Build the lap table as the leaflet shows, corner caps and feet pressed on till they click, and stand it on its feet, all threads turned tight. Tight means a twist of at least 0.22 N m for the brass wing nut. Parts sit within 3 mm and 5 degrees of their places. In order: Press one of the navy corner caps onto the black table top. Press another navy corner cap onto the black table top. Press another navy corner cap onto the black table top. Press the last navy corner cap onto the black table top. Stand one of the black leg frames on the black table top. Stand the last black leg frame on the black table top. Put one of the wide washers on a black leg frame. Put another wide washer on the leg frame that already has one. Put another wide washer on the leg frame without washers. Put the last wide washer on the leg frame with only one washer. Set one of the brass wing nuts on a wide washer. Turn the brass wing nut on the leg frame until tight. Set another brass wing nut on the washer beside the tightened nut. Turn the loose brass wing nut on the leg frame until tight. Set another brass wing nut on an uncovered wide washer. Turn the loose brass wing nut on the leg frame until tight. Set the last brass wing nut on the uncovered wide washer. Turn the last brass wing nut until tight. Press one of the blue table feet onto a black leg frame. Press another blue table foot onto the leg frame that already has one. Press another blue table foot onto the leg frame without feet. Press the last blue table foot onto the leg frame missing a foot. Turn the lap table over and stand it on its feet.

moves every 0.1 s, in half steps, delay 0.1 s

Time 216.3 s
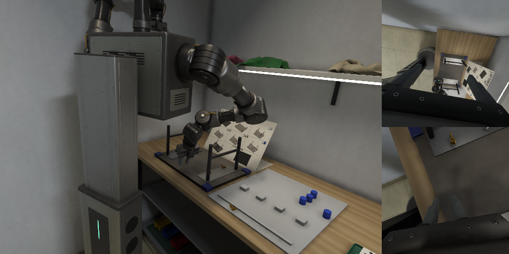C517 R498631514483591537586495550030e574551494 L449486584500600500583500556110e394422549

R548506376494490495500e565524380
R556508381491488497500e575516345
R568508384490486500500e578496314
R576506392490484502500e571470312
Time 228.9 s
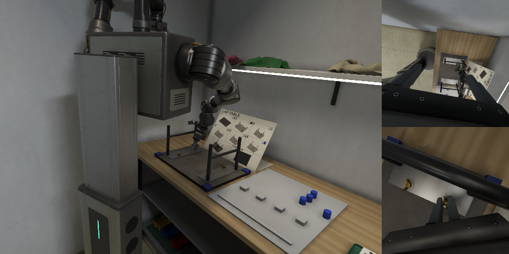C517 R510634577468594509526500596013e547536520 L449486584500600500583500556110e394422549

R499508498
R500508500
R500506500
R500504500
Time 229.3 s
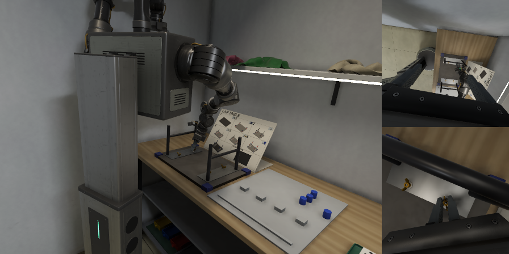C517 R509636577468594509526500596013e546537520 L449486584500600500583500556110e394422549

R500504500
hold
hold
R500500500500522500500
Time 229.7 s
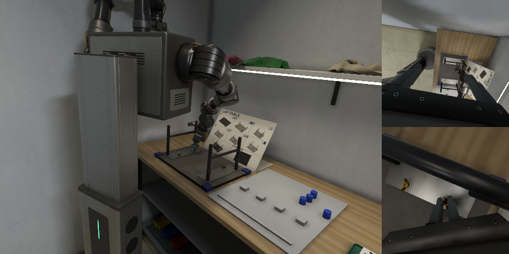C517 R509637577468594509526500596013e546538520 L449486584500600500583500556110e394422549

R501500502500544500500
R501502502501562502500
R502500503501570502500
R501500502501560502500
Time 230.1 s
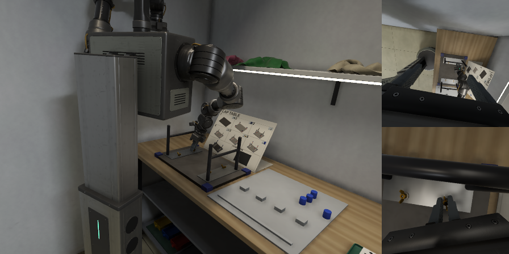C517 R510637577472594520557500582013e551540516 L449486584500600500583500556110e394422549

R501500502498544501524
R500500500498524501500
R500498500500510500500
hold
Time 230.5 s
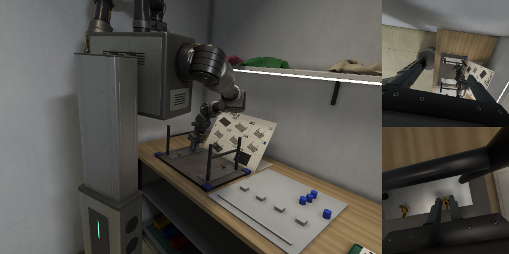C517 R510637578478594526577500564027e554544513 L449486584500600500583500556110e394422549

hold
hold
R502500499497500499500
R506500491485500489500
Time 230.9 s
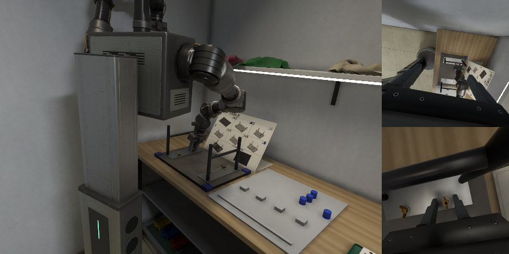C517 R510637578479594526577500564037e555544513 L449486584500600500583500556110e394422549

R508498480475500478500
R510496469479500480500
R510498459
R496500459
